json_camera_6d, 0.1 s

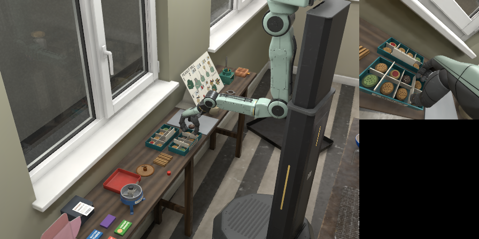R 57 59 2193, 2 84 55, -78 -33 54, 50, tips 19 21 149, 31 91 150, 8 91 150, -13 49 79. Camera 1321, -1 -83 -55
{"arm": {"position": [0.057, 0.059, 2.193], "rotation": [-0.630, 0.435, -0.643, -0.776, -0.329, 0.538], "gripper": 0.050, "thumb": [0.019, 0.021, 0.149], "index": [0.031, 0.091, 0.150], "middle": [0.008, 0.091, 0.150], "ring": [-0.013, 0.049, 0.079]}}

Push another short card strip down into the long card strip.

{"arm": {"position": [0.057, 0.068, 2.199], "rotation": [-0.630, 0.436, -0.642, -0.776, -0.328, 0.539], "gripper": 0.051, "thumb": [0.020, 0.022, 0.149], "index": [0.031, 0.091, 0.150], "middle": [0.008, 0.090, 0.150], "ring": [-0.013, 0.048, 0.080]}}
